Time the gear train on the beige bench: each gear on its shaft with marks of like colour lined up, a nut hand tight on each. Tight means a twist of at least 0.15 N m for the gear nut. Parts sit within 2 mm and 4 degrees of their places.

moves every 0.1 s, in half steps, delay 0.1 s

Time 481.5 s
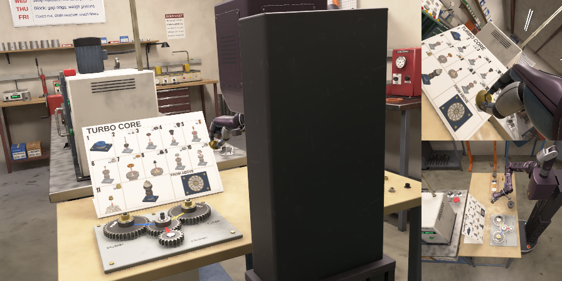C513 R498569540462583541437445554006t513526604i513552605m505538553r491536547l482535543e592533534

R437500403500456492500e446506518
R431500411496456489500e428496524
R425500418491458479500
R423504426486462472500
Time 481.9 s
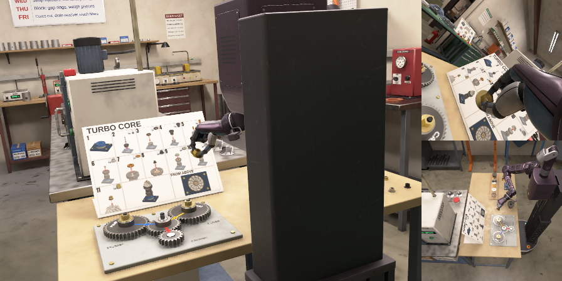C513 R484569520457586527419450531006t513526604i513552605m505538553r491536547l482535543e581535538

R422514432486464466500e380462527
R425526435486464464500e376456518
R430542440488466462500e379456506
R439558446490466463500
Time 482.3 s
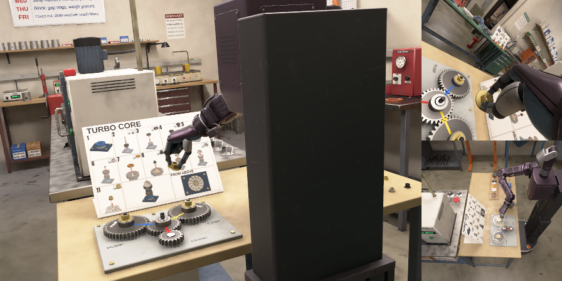C513 R469574506475596509404474512006t513526604i513552605m505538553r491536547l482535543e556528543

R451576457492466465500
R462584470494466472500
R475578484496470483500
R487562493498478491500
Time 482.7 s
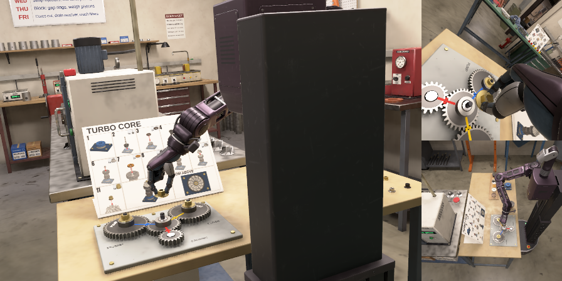C513 R460590497497600501401497488006t513526604i513552605m505538553r491536547l482535543e536523540

R499538498499488496500
R502518499500494498500
R500506498
hold
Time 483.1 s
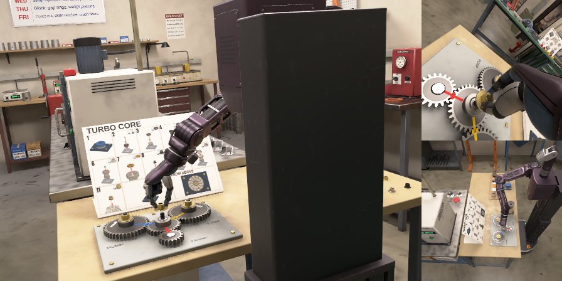C513 R459597497500600500402500479006t513526604i513552605m505538553r491536547l482535543e531524537

hold
hold
R502502499
R505504497
R503506495
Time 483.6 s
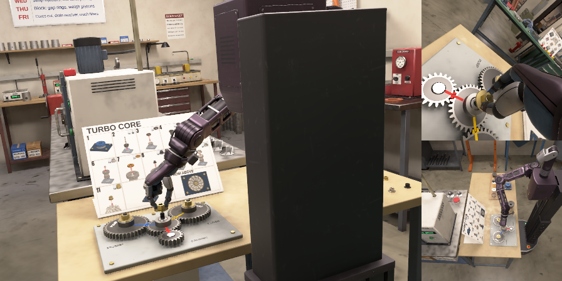C513 R459598497500600500402500479006t513526604i513552605m505538553r491536547l482535543e531524537

R501508496
R500508498
R500508498
R500508498
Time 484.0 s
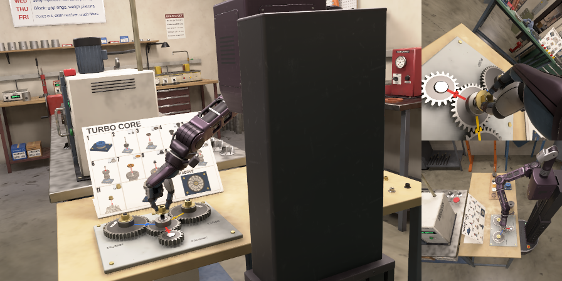C513 R459599497500600500402500479006t513526604i513552605m505538553r491536547l482535543e531526537

R500508498
R498508500
R498510500
R500510498
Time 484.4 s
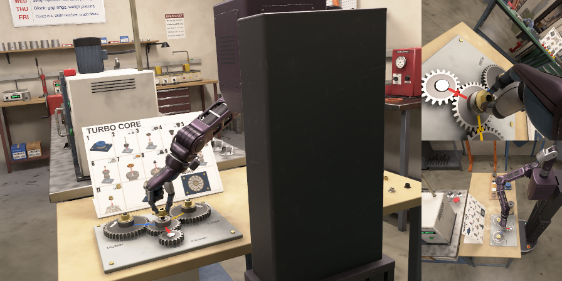C513 R459601497500600500402500480006t513526604i513552605m505538553r491536547l482535543e531527536

R500508498e507514496
R500504498e507516496
R500502498
hold
